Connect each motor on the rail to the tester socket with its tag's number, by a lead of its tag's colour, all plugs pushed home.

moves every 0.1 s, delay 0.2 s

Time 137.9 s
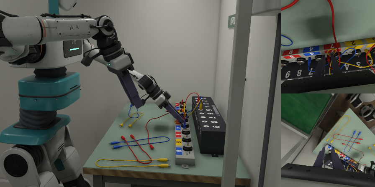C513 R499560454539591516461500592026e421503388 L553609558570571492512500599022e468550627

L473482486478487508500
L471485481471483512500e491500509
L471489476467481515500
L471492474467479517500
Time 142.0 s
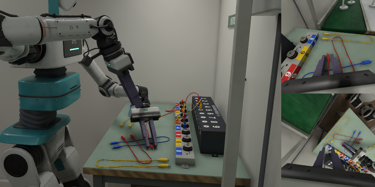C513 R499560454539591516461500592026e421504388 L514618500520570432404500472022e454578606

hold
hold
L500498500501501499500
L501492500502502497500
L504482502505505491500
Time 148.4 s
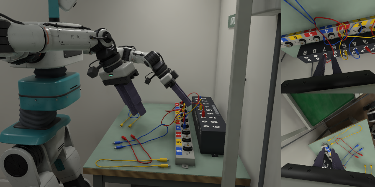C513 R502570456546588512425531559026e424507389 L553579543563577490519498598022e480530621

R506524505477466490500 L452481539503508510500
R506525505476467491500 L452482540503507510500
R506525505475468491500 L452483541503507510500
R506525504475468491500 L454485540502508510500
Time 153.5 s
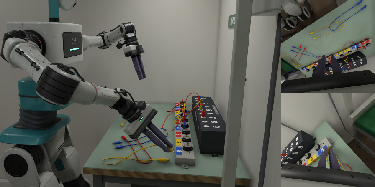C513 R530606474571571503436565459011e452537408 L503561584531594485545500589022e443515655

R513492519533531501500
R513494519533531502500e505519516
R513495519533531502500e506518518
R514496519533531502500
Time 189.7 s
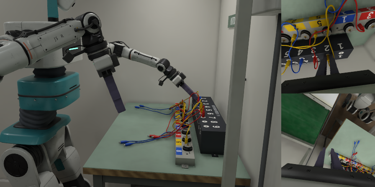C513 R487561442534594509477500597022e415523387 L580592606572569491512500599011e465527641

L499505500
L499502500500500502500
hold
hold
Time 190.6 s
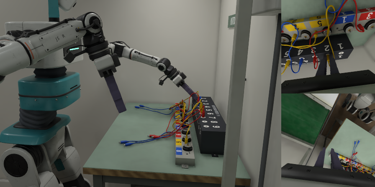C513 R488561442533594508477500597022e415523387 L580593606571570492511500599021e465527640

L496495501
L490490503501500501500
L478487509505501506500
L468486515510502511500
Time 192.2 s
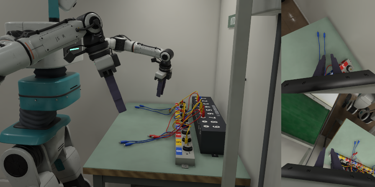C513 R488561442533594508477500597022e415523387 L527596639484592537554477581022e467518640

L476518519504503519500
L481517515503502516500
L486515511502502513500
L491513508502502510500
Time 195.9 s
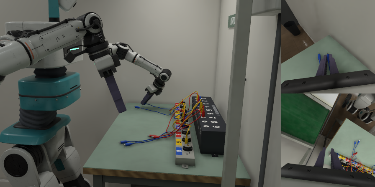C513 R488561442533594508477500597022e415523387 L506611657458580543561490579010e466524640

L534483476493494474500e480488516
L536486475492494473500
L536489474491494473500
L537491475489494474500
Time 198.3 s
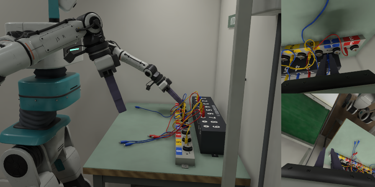C513 R488561442533594508477500597022e415524387 L562604622570571492512500599010e450526651

L500507501
L499509500
L499511500501500501500
L497516501501500502500
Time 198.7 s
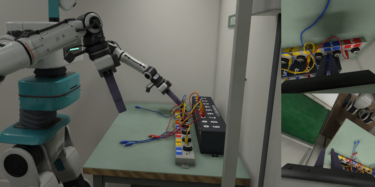C513 R488561442533594508477500597022e415523387 L562608622571570492512500599010e451526650

L496520502
L496524503501499504500
L496522503
hold
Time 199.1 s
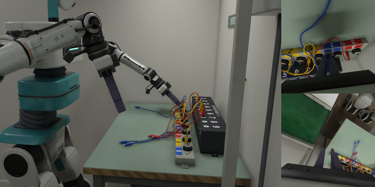C513 R487561442533594509477500597022e415523387 L562609622572569491512500599010e451528650

L496514502501500505500
L498507501500500504500
L499504501
L499502500501499502500
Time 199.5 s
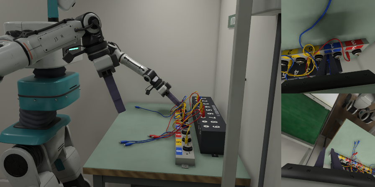C513 R487561442533594508477500597022e415523387 L562610622571569491512500599010e451528650

L499501500
hold
hold
L499501500500500500511
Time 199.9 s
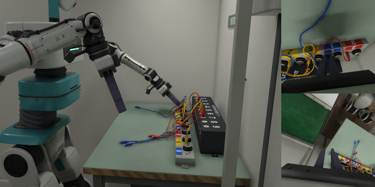C513 R488561442533594508477500597022e415523387 L562610622571570492511500599010e452528650

hold
hold
hold
hold
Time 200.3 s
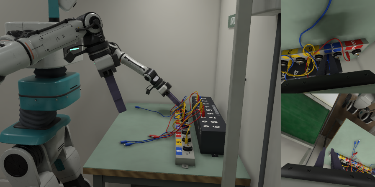C513 R488561442533594508477500597022e415523387 L562610622571570492511500599010e451528650

hold
L498497501
L494493502
L487487503502501503500
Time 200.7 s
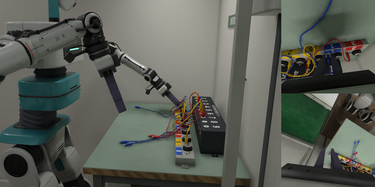C513 R488561442533594508477500597022e415523387 L561610622571571492511500599021e451527650

L478482505507502509500
L471482508513502515500
L467486510516504520500
L466489511517505523500
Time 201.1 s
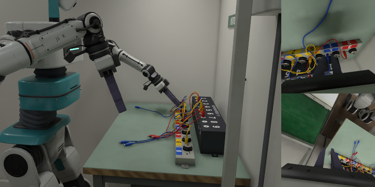C513 R488561442533594508477500597022e415523387 L554603624564577497513493599021e447522653

L465492512517506525500
L465495513516506526500
L465497514515506527500
L464500515514506527500e523496487
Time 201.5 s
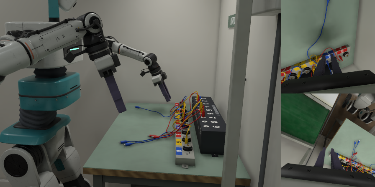C513 R488561442533594508477500597022e415523387 L539599629535593515526476593021e451519651

L465502515512507528500e524496485
L466504515511506528500
L466506515510506528500
L468509515508505527500
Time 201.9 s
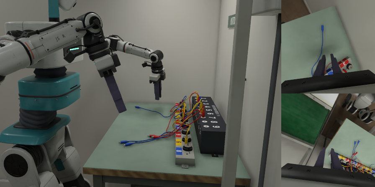C513 R488561442533594508477500597022e415523387 L523599635498595531547474584021e460518645

L473510513506504524500
L477512511504504521500
L482512509503503518500
L487512507503502515500
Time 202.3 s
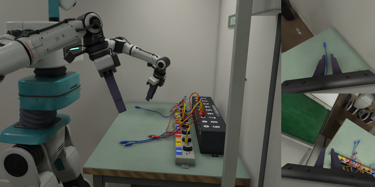C513 R488561442533594508477500597022e415523387 L511602641468585541560484579021e467521640

L491511505502502512500
L494509504501501509500
L498506502501501505500
L499504501501501502500
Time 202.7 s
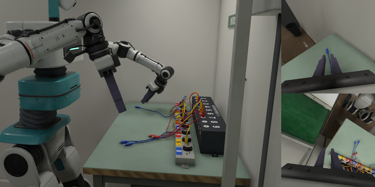C513 R488561442533594508477500597022e415523387 L505608644449573546565498576021e474528631

L500501501500500501500
hold
hold
hold
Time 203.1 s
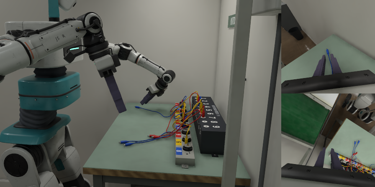C513 R488561442533594508477500597022e415523387 L504609645446571546566500576021e475529630

L497501502500499499500
L494502506500498500500
L489505510500497500500
L486508512500496500500e493498509
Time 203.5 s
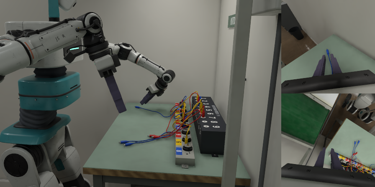C513 R488561442533594508477500597022e415523387 L503610645446571546565500576021e474529631

L485510512500496500500
L487511510500496500500
L489513507500496500500
L493512506500496500500
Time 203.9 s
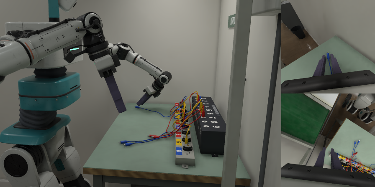C513 R488561442533594508477500597022e415523387 L497614651443571542560500580021e471529635

L497508503
L499505501
L500503500
L500501500
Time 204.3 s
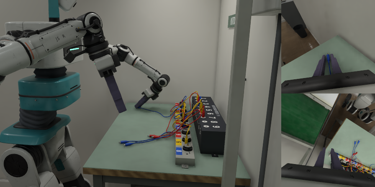C513 R488561442533594508477500597022e415523387 L495618652442571540557500582021e470531634

hold
hold
L500501500500500500478
hold
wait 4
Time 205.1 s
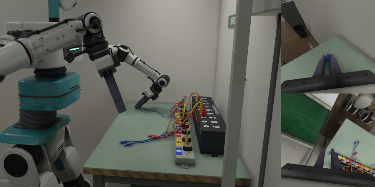C513 R488561442533594508477500597022e415523387 L495618652442571540557500582021e470531634

L500498501500499499500
L501492500500499497500
L504481498499500493500
L509470496498499488500
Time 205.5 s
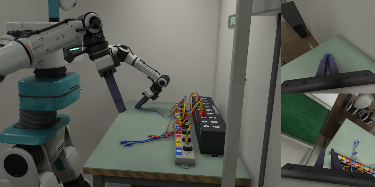C513 R488561442533594508477500597022e415523387 L495617652442571540556499583011e469530636

L518463493498498483500
L527461489497497479500
L535462485496496477500
L541465484495496477500
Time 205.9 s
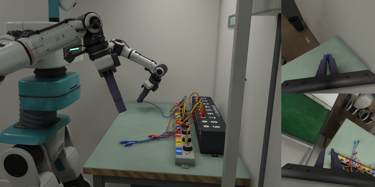C513 R488561442533594508477500597022e415523387 L501604650459583537554489584011e460520646

L545470483494496477500e493487506
L547474481493496476500
L549477480493495476500
L551480480492495477500
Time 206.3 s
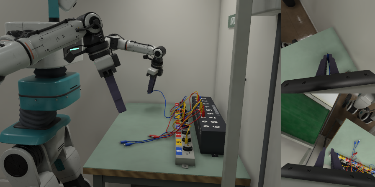C513 R488561442533594508477500597022e415523387 L520589643489595528542478588011e456515648

L553483480491496477500
L554487480490496476500
L554491480489496477500e502502499
L554495480488496478500e504503497
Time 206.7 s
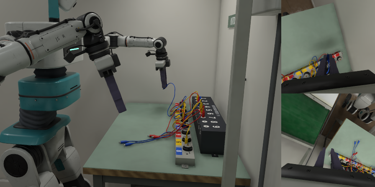C513 R488561442533594508477500597022e415523387 L542580634522596517527477594011e457515648

L552500482488497479500e506505496
L547505484489497481500
L540508487490498484500
L533512490492499486500
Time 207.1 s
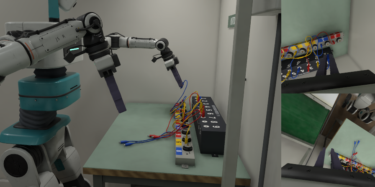C513 R488561442533594508477500597022e415523387 L566578626551586503516487598011e460517646

L525514494493499489500
L518514496494499491500
L511512498496499494500
L506509499498499496500
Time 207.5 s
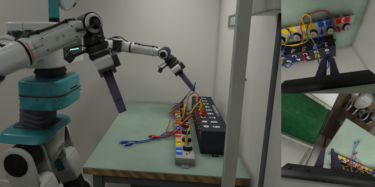C513 R488561442533594508477500597022e415523387 L579583622567574494512497599011e462522644

L503505499499500498500
hold
hold
L500500500
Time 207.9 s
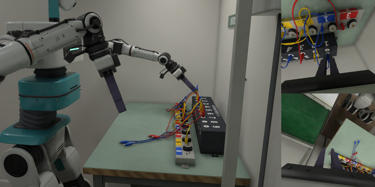C513 R488561442533594508477500597022e415523387 L582586621570570492511500599011e462524643

hold
hold
L500503500
L500507500
L499509500
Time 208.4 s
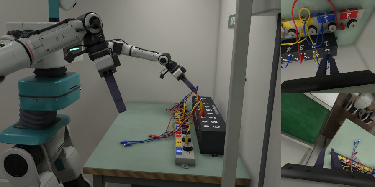C513 R488561442533594508477500597022e415523387 L582586621570571492511500599011e463524643

L499508500
L499508500
L499509500
L499511501500500501500
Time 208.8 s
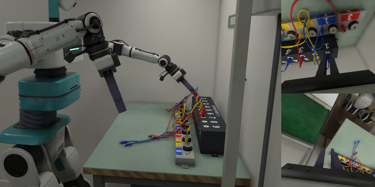C513 R488561442533594508477500597022e415523387 L582590621570571492511500599011e463525643

L498515501500500502500
L497520502500500503500
L496524502501500504500
L496522502
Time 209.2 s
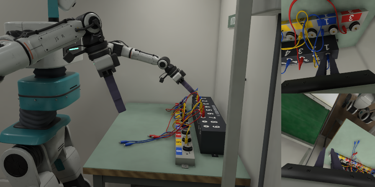C513 R487561442533594509477500597022e415523387 L582592621571570492511500599011e463527642

L495521502501500505500
L497515501501500505500
L498508500501500504500
L499504500501500503500
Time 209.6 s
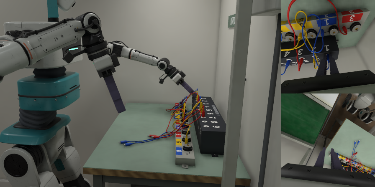C513 R487561442533594508477500597022e415523387 L582592621572569492511500599011e463527643

L499502500
hold
L499501500500500501500
hold
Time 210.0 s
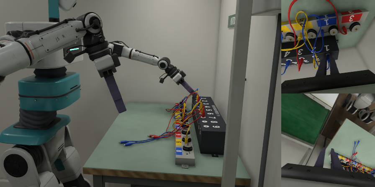C513 R488561442533594508477500597022e415523387 L582592621571570492511500599011e463527642

hold
L499501500500500501511
hold
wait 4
L498497500
